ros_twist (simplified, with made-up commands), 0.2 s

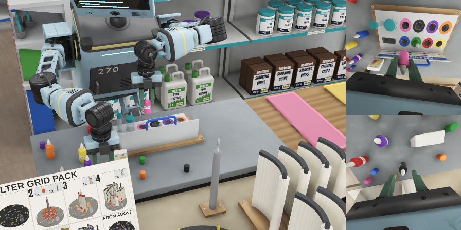R 662 -203 104, -1 0 -100, 0 100 0, 45. L 459 20 194, 11 -2 -99, 17 99 0, 27. Base. Camera 1914 -425 1142, -78 30 -55, 34 94 2

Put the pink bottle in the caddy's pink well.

right_twist: {linear: {x: 0.000, y: 0.000, z: 0.000}, angular: {x: 0.00, y: 0.00, z: 0.00}}
right_gripper: {position: 0.045}
left_twist: {linear: {x: -0.136, y: 0.004, z: -0.171}, angular: {x: -0.01, y: 0.00, z: -0.34}}
left_gripper: {position: 0.021}
cmd_vel: {linear: {x: 0.000, y: 0.000}, angular: {z: 0.00}}
